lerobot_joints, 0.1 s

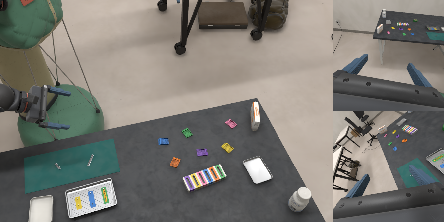R joints 34 106 -46 136 -77 17 7, 573 -417 225, 65 52 -56, 45 -85 -28, 110. L joints 28 52 -9 121 -99 69 -20, 733 313 253, 54 -64 -54, -81 -58 -13, 110. Torso joints 620. Camera 1169 -923 1135, -25 56 -79, 91 41 0
{"right_j1.pos": 33.7, "right_j2.pos": 106.5, "right_j3.pos": -45.7, "right_j4.pos": 136.0, "right_j5.pos": -77.5, "right_j6.pos": 16.6, "right_j7.pos": 7.0, "right_grip.pos": 100, "left_j1.pos": 28.0, "left_j2.pos": 52.4, "left_j3.pos": -9.2, "left_j4.pos": 120.5, "left_j5.pos": -98.6, "left_j6.pos": 68.7, "left_j7.pos": -20.4, "left_grip.pos": 100, "t1.pos": 620.3}

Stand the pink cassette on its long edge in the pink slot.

{"right_j1.pos": 33.4, "right_j2.pos": 106.3, "right_j3.pos": -45.9, "right_j4.pos": 136.0, "right_j5.pos": -78.2, "right_j6.pos": 16.3, "right_j7.pos": 7.3, "right_grip.pos": 100, "left_j1.pos": 27.5, "left_j2.pos": 52.3, "left_j3.pos": -9.2, "left_j4.pos": 120.5, "left_j5.pos": -98.8, "left_j6.pos": 68.5, "left_j7.pos": -20.6, "left_grip.pos": 100, "t1.pos": 644.5}
